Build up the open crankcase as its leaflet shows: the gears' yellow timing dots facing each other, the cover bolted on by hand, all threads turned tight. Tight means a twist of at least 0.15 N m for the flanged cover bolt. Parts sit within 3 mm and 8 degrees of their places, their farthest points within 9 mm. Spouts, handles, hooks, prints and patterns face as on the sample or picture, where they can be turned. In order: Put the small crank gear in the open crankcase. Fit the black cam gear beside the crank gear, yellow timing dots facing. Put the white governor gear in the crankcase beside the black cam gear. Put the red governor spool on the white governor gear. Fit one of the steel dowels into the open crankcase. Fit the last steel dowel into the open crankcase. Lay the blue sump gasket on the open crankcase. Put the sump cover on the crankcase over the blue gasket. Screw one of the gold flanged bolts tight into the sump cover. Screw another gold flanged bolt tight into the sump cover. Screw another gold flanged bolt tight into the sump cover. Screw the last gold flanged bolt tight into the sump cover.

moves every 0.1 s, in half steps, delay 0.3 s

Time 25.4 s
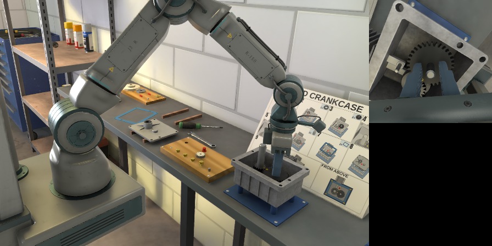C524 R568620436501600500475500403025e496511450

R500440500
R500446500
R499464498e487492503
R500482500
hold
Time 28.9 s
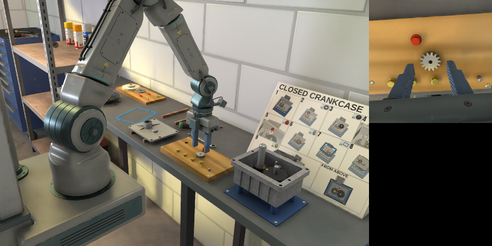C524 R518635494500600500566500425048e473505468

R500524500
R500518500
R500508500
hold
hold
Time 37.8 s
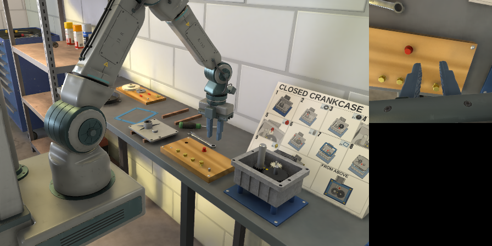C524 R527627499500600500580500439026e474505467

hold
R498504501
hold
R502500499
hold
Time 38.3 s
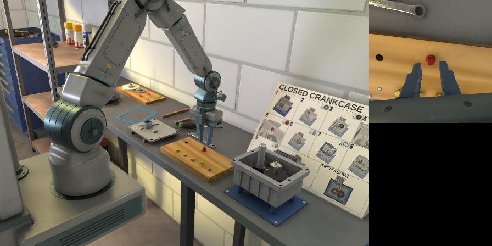C524 R522633504500600500578500438026e474508471

hold
R500508500
R500516500
R500524500
R500526500
R500524500
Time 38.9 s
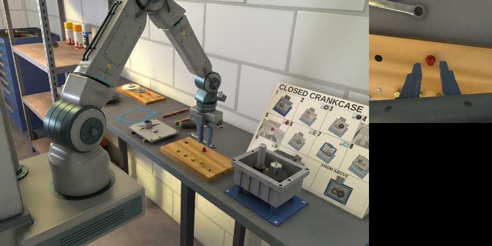C524 R522635504500600500578500438026e475509472

R500518500
R497510500
R498504501
R500500500
hold
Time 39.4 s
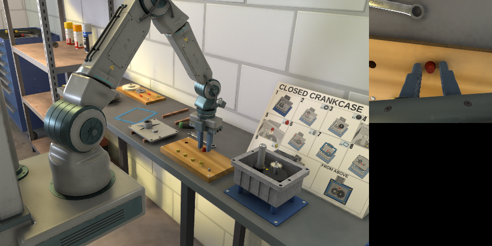C524 R522640504500600500578500438026e478512474

R500500500500500500481
R500500500
hold
hold
hold
R500500500500500500496
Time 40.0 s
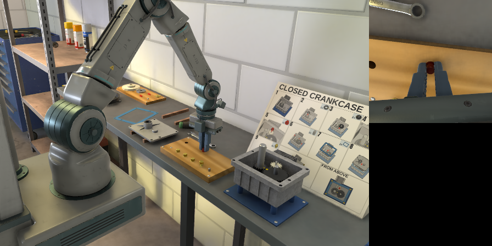C524 R522640504500600500578500438011e478512474

R500500500500500500504
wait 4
R500486500
R505472496
R517456480
R532446460
R549440444
R559440433
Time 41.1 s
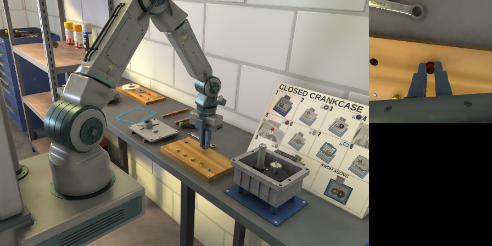C524 R524635502500600500578500438011e476509471

R564444426
R564448424e511486460
R565452422e515490464
R568456423e519494466
R570458421
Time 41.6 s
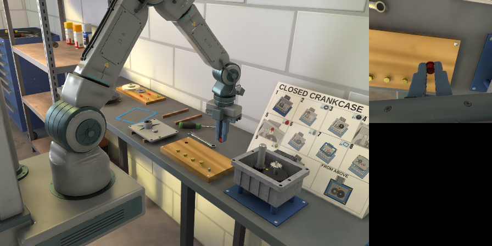C524 R539620485500600500578500438011e478503459

R570462421
R569466420
R570472418
R570482421
R562496428
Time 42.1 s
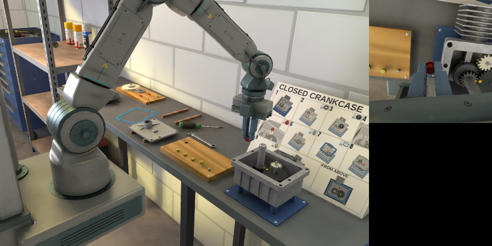C524 R557609464500600500578500438011e485503450

R545518447
R525536471
R511540491
R503534497
R499520498
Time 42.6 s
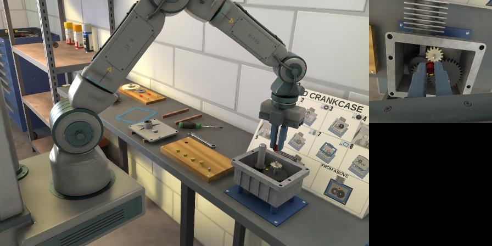C524 R571610448500600500578500438011e495508445

hold
hold
hold
hold
R500500500
R500504500
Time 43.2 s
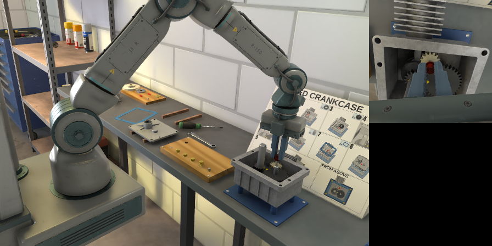C524 R571615448500600500578500438011e497509445

R500508500
R500510500
R500510500
R500510500
R500512500
R500512500
R500514500
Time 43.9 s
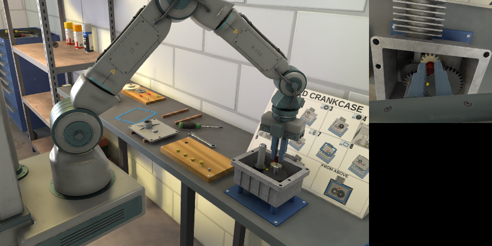C524 R571617448500600500578500438011e498510445

R500510500
R500510500
hold
R500506500
hold
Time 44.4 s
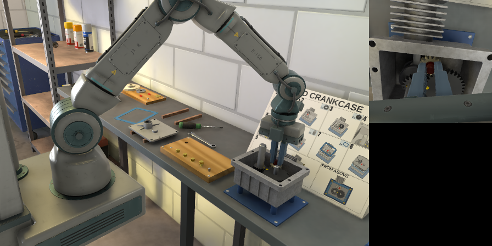C524 R571620448500600500578500438011e499511445

hold
R500504500
R500502500500500500511
hold
R500500500
hold
R500496500
R500490500
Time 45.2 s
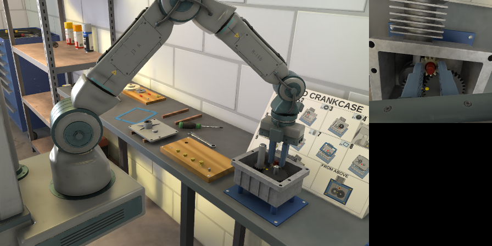C524 R571620448500600500578500438022e499511445

R500482500
R500466500
R500456500
R500460500
R500474500
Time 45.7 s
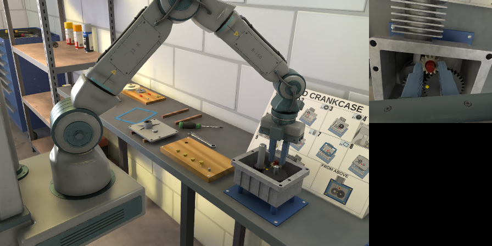C524 R571617448500600500578500438022e497510445

R500488500
hold
hold
hold
R498490501500502500500
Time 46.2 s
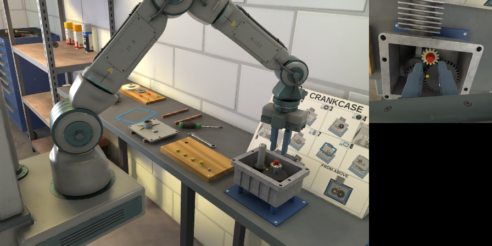C524 R571610448500600500578500438022e495508444

R495476504500508500500
R482460510500516500500
R463452518501522502500
R438458528501530502500
R420474538500534500500e429464512
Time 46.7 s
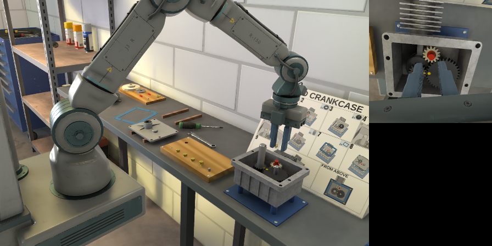C524 R570605449500600500575500433022e492505444

R412496544500534500500e431468513
R411514546500534500500
R414530540498534501500
R417542538498534501500
R423556538500536500500
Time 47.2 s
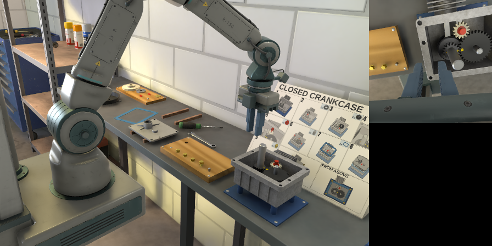C524 R550601459500600501552500415022e475497446

R430566535501536502500
R442576530501534502500
R454584523500534500500
R467584517500532500500
R479574509500528500500
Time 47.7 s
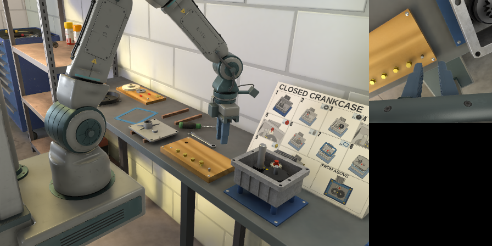C524 R530616468500600500522500402022e469496452

R491554502500520500500
R497534500500512500500
R498516501
hold
R500500500
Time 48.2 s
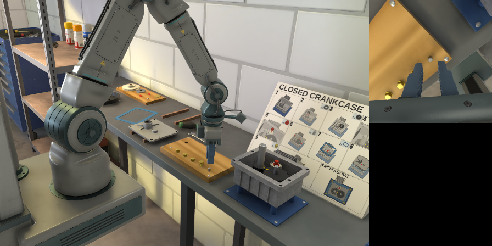C524 R525633470500600500500500400022e476502460

hold
hold
R500508500
R500516500
R502524499
R502526499
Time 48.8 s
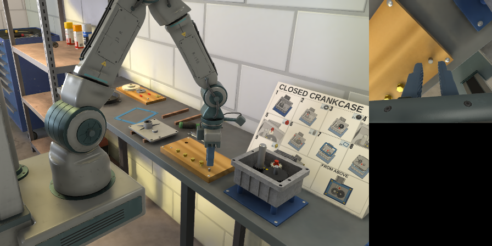C524 R525635470500600500500500400022e477503460

R500522500
R500518500
R500510500
hold
hold
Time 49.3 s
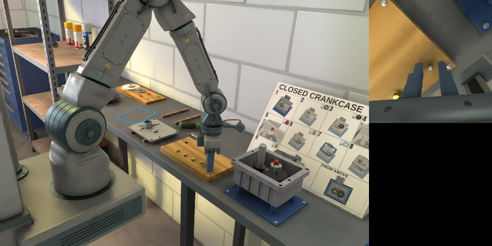C524 R525641470500600500500500400022e481506462

R500500500500502500478
hold
hold
hold
hold
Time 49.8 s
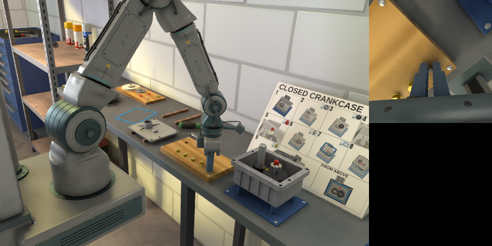C524 R525641470500600500499500400006e481506462

hold
R500488500
R500474500500498500500
R503450495500492500500
R511430488500486500500
R523416478500482500500
R534414466500480500500
R545420457501478502500
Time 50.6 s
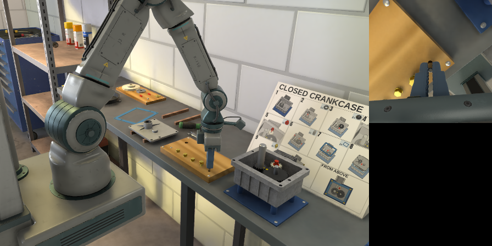C524 R526633470500600500503500400006e475501458

R552426449500478500500
R558434444500478500500
R561438442500478500500
R564446439500478500500
R567452437500478500500e524506488
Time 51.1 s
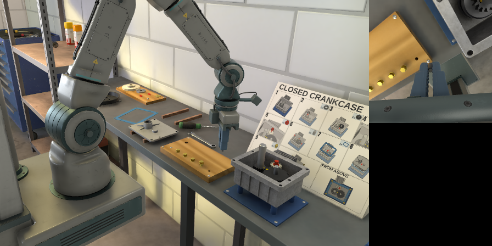C524 R537612459500600501522501402006e471495446

R569460433500478500500e534512490
R570468431499478498500
R573480429499480498500
R573494429500480500500
R569520435500478500500
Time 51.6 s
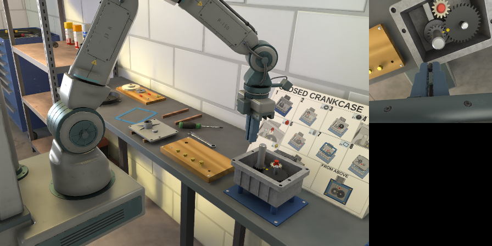C524 R554599442500600501542501409006e479497442

R559542443499478498500
R541560458499482498500
R525566477499484498500
R511556491502488499500
R502536499
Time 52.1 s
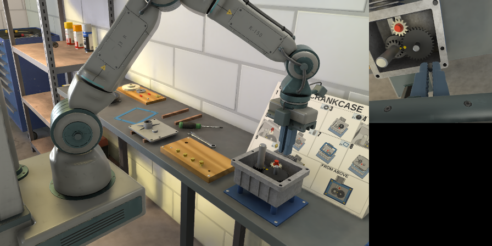C524 R571603425500600500558501419006e495506437

R497516500
hold
R500500500
hold
hold
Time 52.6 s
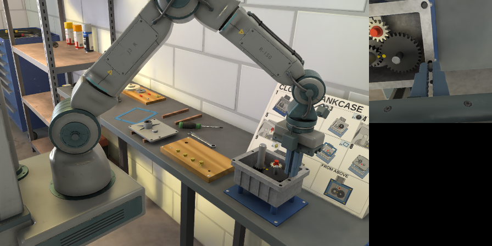C524 R573613423500600501564501423006e499509436

R500504500497500500500
R501510502
R501512502
R500512500
R499512498
R500518500
R500524500
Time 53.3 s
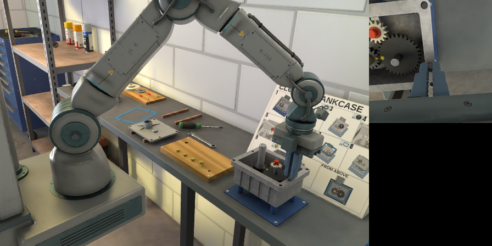C524 R574615424500600500564500423006e500510437

R500530500
R500534500
R500532500
R500534500
hold
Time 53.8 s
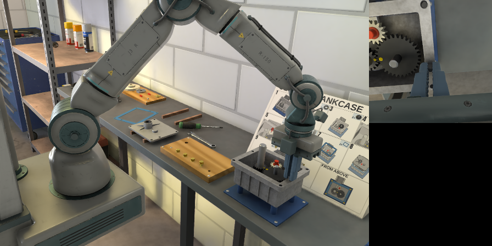C524 R574616424501600500564499423006e501511437

hold
hold
R500524500
R500516500
R500510500
R500504500498500501510
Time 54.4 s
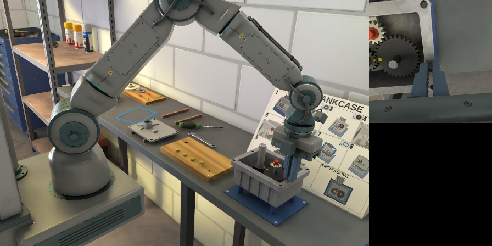C524 R574617424501600500564499423006e501511437

R500502500
hold
hold
hold
hold
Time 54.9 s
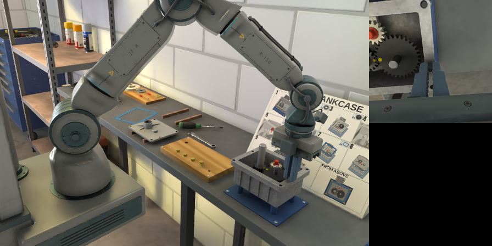C524 R574617424500600499564499423006e500511437

R500498500
R500494500
R500488500
R500486500
R500486500
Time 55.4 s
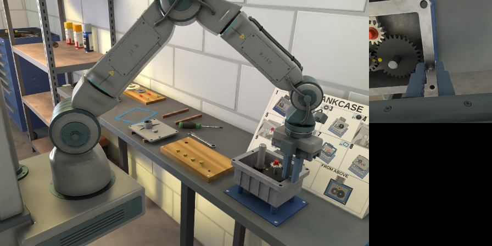C524 R574617423500600499564499423016e500511437

hold
hold
hold
R500500500500498500484
hold
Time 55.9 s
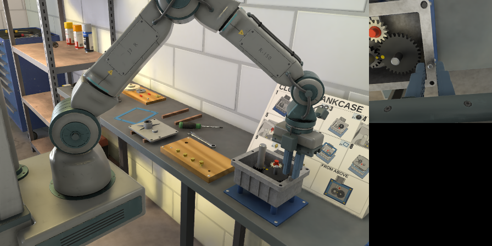C524 R574614423500600499564499423016e499510437

hold
hold
R500504500
R498510501503500500500
R498514501
R500516500
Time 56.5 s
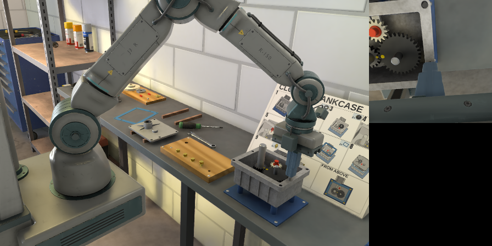C524 R574614423500600499564499423000e499510437

R500524500
R500530500
R500538500
R498544501
R498544501
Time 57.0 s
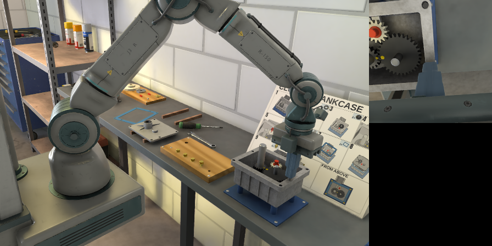C524 R574615424501600500564500423000e500510436

R498544501
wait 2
R498534501
R498524501
R498512501
R498504501
R498502501
